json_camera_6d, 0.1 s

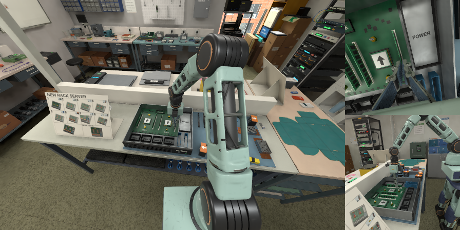R 20 62 824, 0 67 74, 99 9 -9, 2. Base. Head -1 47. Camera 698, 0 -69 -73
{"arm": {"position": [0.020, 0.062, 0.824], "rotation": [0.127, -0.733, 0.668, 0.992, 0.090, -0.089], "gripper": 0.002}, "base": [0.000, 0.000, 0.000], "head": [-0.018, 0.820]}

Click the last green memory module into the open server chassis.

{"arm": {"position": [0.020, 0.075, 0.839], "rotation": [0.127, -0.725, 0.677, 0.992, 0.090, -0.090], "gripper": 0.000}, "base": [0.000, 0.000, 0.000], "head": [-0.018, 0.820]}
